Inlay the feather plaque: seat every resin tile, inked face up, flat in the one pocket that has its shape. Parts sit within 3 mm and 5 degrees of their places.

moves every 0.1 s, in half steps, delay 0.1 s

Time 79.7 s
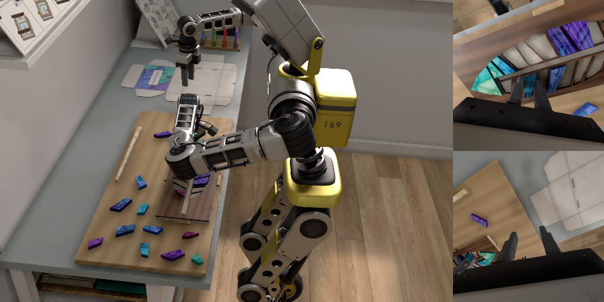C537 R471736667500600500535500594045e539677691 L477764587501600500439500420021e478709515

L500506500
L500504500501500498504
hold
hold
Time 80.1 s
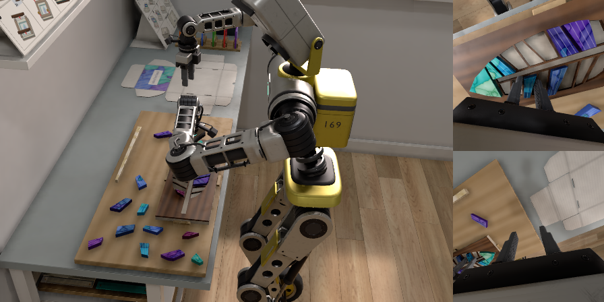C537 R471736667500600500535500594045e539677691 L477765587501600500439501420025e478709514

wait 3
L499488502
L499476497500498500500
L502470482499492502500
L504472460499482502500
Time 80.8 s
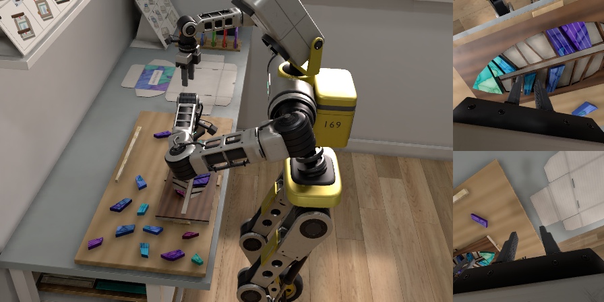C537 R471736668500600500535500594045e539677691 L477761585501600500441500419025e477708513

L506476433502468501500
L509482407500456500514
L512490387500448500500
L513494376498444499500
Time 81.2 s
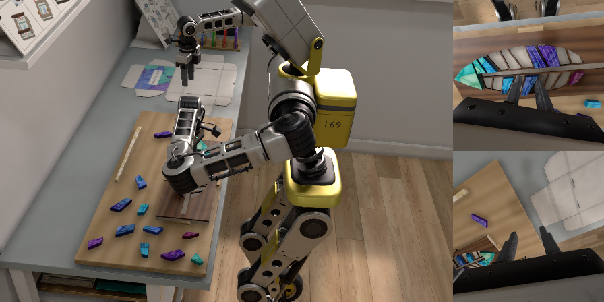C537 R470736667500600500535500594045e539677691 L479757567500600501468501405039e478708494

L514498372498442499500
L514500372498440499500
L514502372500440500500
L515502370500440500500
